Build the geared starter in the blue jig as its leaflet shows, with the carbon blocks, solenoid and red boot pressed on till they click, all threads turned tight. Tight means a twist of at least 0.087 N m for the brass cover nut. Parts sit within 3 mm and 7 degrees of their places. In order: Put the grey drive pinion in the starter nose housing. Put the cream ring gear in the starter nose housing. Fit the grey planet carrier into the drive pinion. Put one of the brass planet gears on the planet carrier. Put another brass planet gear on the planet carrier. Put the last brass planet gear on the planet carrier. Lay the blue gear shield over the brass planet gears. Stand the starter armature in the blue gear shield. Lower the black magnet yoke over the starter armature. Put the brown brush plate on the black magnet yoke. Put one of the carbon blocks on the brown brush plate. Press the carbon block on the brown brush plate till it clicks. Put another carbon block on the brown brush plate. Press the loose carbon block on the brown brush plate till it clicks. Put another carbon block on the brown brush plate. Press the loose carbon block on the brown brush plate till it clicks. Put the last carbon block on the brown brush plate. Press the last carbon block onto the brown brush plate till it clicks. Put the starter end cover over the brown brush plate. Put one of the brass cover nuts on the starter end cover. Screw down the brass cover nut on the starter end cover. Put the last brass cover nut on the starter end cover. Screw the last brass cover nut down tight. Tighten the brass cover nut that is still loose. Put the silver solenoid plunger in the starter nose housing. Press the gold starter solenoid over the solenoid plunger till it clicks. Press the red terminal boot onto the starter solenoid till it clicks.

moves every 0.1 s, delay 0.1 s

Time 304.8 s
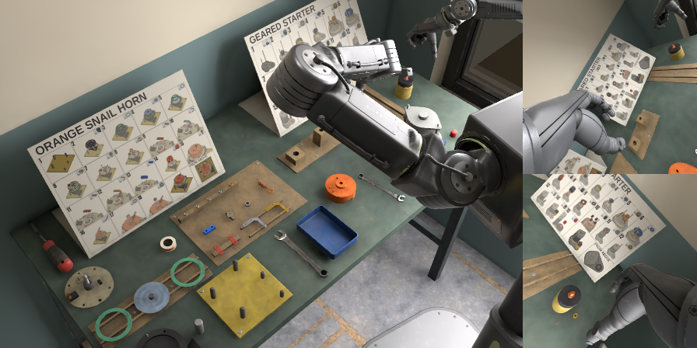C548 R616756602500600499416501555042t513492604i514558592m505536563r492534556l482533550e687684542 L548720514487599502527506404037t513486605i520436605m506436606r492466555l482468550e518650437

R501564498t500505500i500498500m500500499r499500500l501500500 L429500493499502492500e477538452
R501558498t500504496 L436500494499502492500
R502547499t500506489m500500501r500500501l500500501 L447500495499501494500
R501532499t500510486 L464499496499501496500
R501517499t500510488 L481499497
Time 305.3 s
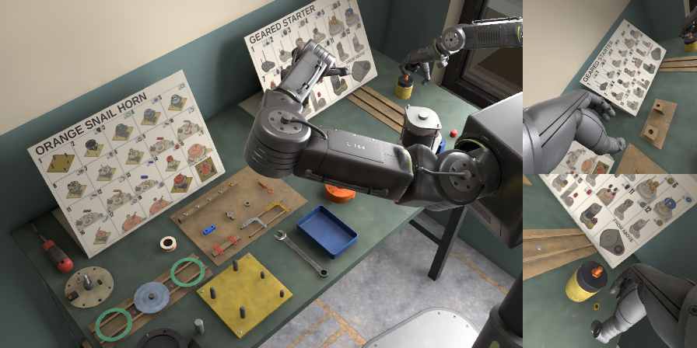C548 R616782602500600499416500554027t513506597i514556591m505536562r492534555l482533550e680703542 L520721512500600500525500403037t513486605i520436605m506436606r492466555l482468550e507666416

Rt501509494
Rt501510498 L500499499
Rt501508500
Rt500501499i501497499m500500499r500500499l501500499
Rt500501500i500500501m500500501r499500500
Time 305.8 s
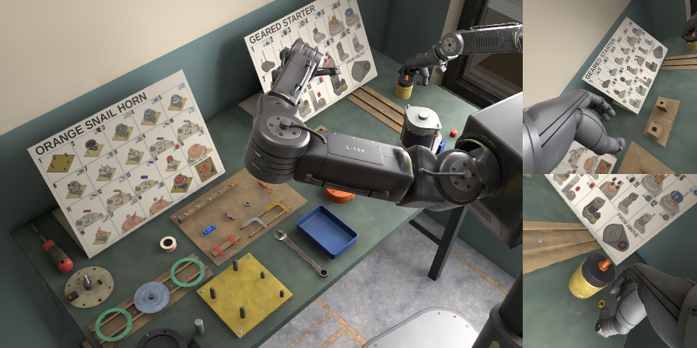C548 R616784602500600500416500555015t514518591i514556591m505536562r492534555l482533550e679704541 L518720511500600500525500403037t513486605i520436605m506436606r492466555l482468550e507666415

Rt501503500i500501500m500500501
R501498499t501504500m500500501 L501499500
Ri500500499 L502499500
Rt500501499i500497499m500500499
Rt500502500i500499500r501500500
Rt500502500i500499500
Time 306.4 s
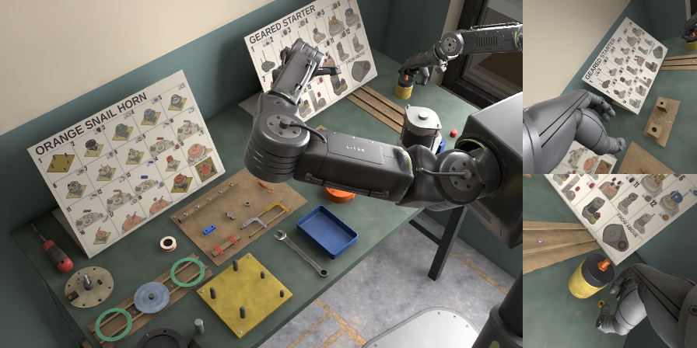C548 R616783602500600500416500555012t515521590i515555591m505536563r491534555l482533550e679704541 L519720512500600500525500403037t513486605i520436605m506436606r492466555l482468550e507666416

Ri500501501
Rl500500501
R501500499
R501504499
R502510499
R502513499
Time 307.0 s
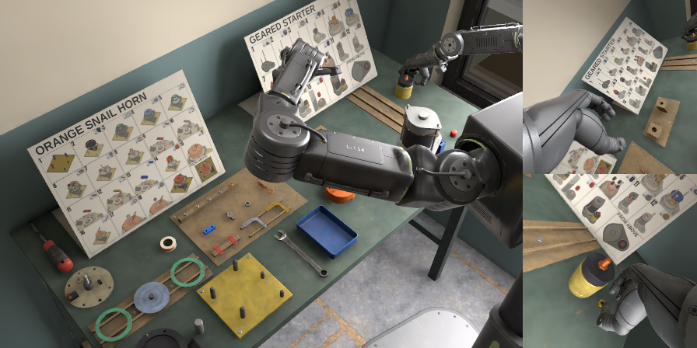C548 R616785602500600500416500555010t515524590i515555592m505536562r492534555l482533550e679705541 L519720512500600500525500403037t513486605i520436605m506436606r492466555l482468550e507666416

R501513498
hold
R500504498
hold
hold
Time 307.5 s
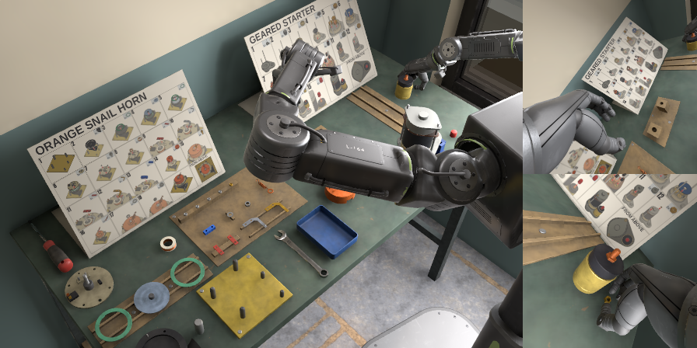C548 R616788602500600500416500555010t515524590i515555592m505536562r492534555l482533550e678708541 L519720512500600500525500403037t513486605i520436605m506436606r492466555l482468550e507666416

R501499499
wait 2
R501501499
R501502499
R501503499
R501503499
hold
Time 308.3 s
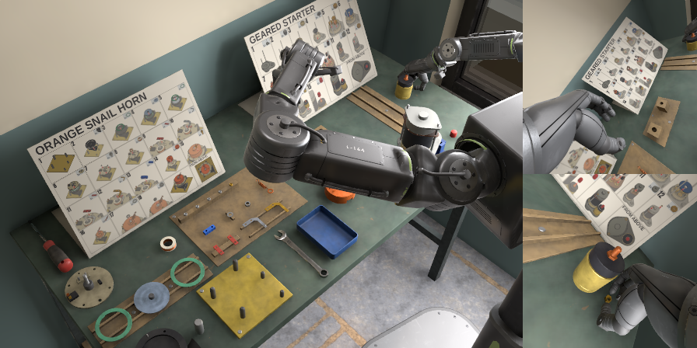C548 R616789602500600500416500555009t515524590i515555591m505536562r492534555l482533550e677709540 L519720512500600500525500403037t513486605i520436605m506436606r492466555l482468550e507666416

Ri499501501
Rt500499500i499502501
Rt500505500i500496501
hold
Rt500504501 L501499500
Ri500496501
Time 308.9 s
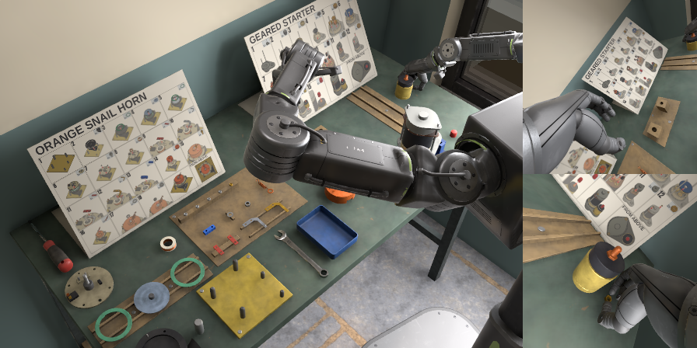C548 R616789603500600500416500555004t515527590i515551591m505536562r492534555l482533550e677709540 L518720512500600500525500403037t513486605i520436605m506436606r492466555l482468550e507666416

Rt500501500i500496501
Ri500496501
Rt500502500i500496501
Rt500501499i500498499
Rt501507496i501494496m500500498r500500498l500500498
Rt502512493i503489493m500500497
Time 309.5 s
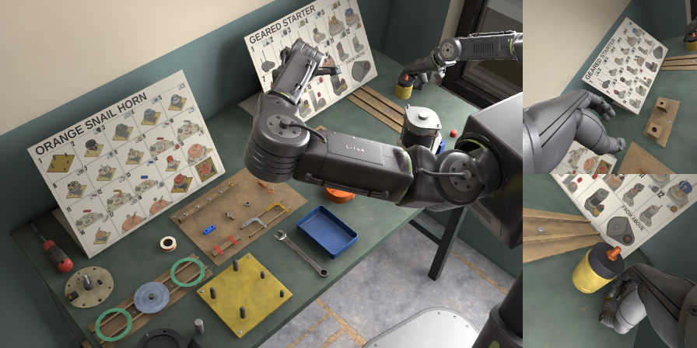C548 R616789603500600500416500555001t514528590i515548591m505536562r492534555l482533550e677709540 L518720512500600500525500403037t513486605i520436605m506436606r492466555l482468550e507666416

Rt502513493i503488493r500500497l501500498
Rt502514493i503487493m500500497l501500498
Rm500500497r500500498
Rr500500498l500500498
Rm500500497r499500498l500500498
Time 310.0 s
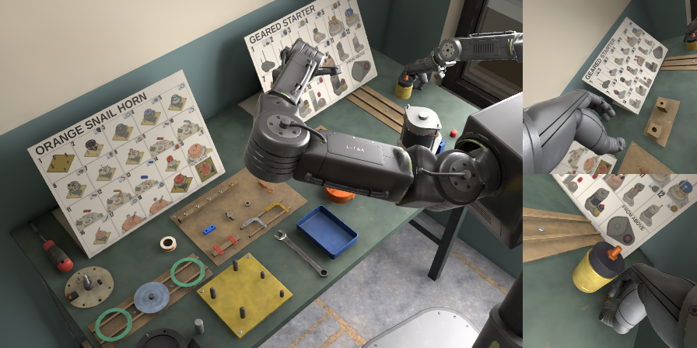C548 R616789603500600500416500555000t515529590i515548591m505536557r492534552l483533547e677709540 L519720512500600500525500403037t513486605i520436605m506436606r492466555l482468550e507666416

hold
Rt501511495i502490495r500500499
Rt500504498i500496498m500500501
R501500498t500499500i500501500r501500501l500500501
R501498498t500498500r500500501
R501496498t500497500i500502500m500500501
Rt500497500i500503500
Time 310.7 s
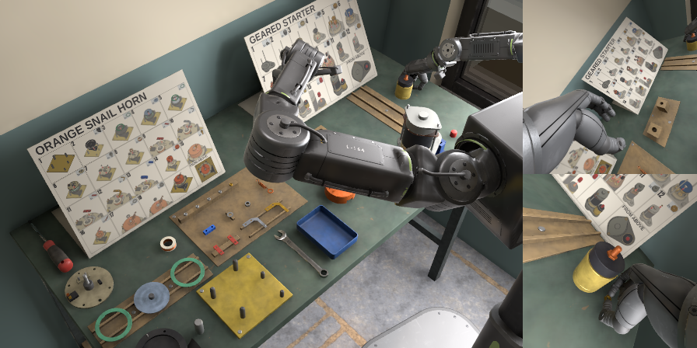C548 R616789602500600500416500555002t515528590i515549591m505536556r492533551l482533546e677709540 L519720512500600500525500403037t513486605i520436605m506436606r492466555l482468550e507666416

Rt500495500i499506500m500500501r500500501
Rt500497500m500500503r500500502l500500501
Rt500498501i499504501m500500504l500500502
Rm500500504r500500502l500500502
Rm500500503
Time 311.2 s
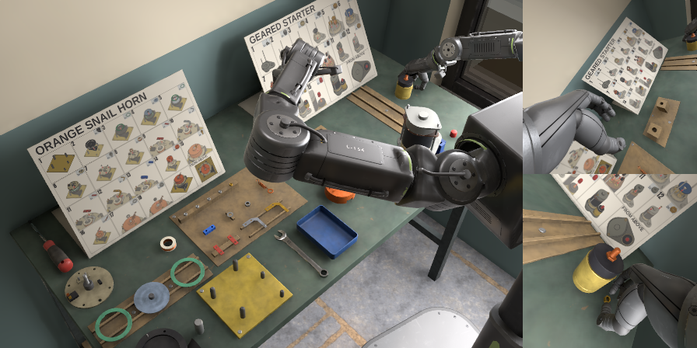C548 R616788602500600500416500555009t515524590i515555591m505536559r492533553l482533547e678708540 L519720512500600500525500403037t513486605i520436605m506436606r492466555l482468550e507666416

Ri500501500r500500502l500500502
R501501498
R501502498
R501504498
hold
